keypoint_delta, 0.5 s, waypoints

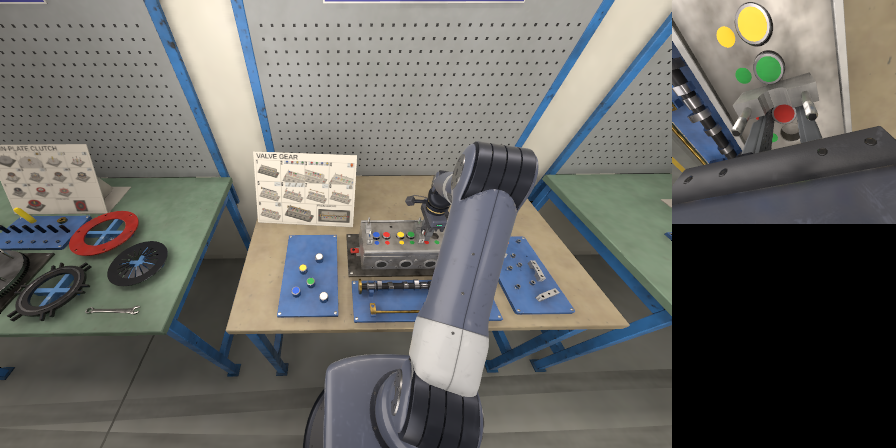R 319 663 550, 0 100 -1, -1 1 100, 29. Base. Head 0 48. Camera 779, 0 74 67, 100 0 0

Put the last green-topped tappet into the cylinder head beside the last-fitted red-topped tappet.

R501500500498499485498499514 B500500500 E500500
